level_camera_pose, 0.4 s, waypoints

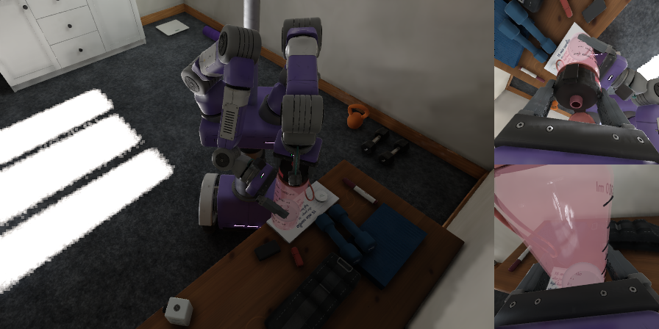R 123 714 470, 82 32 -48, -50 0 -86, 87. L 117 568 473, 9 96 25, -94 0 34, 72. Camera 1691, 0 76 65, 100 0 0
R531679367582532452450500414087 L529642368509596525406500534072

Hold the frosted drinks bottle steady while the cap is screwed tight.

R531678368582531452450500414077 L529644368509596525406500534062
